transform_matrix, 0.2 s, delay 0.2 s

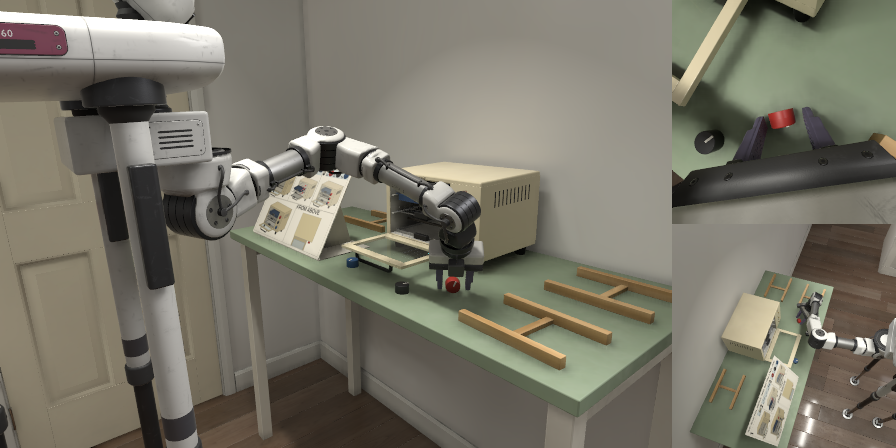R 747 -165 24, 36 35 -87, 69 -73 0, 50. Base. Camera -22 -829 430, 54 80 -25, 82 -57 -4
matrix: 0.629 0.689 0.361 0.747 0.595 -0.725 0.346 -0.165 0.500 -0.003 -0.866 0.024; gripper: 0.050
base: 0.000 0.000 0.000

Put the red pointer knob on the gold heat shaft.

matrix: 0.427 0.690 0.585 0.744 0.404 -0.724 0.559 -0.168 0.809 -0.002 -0.588 0.018
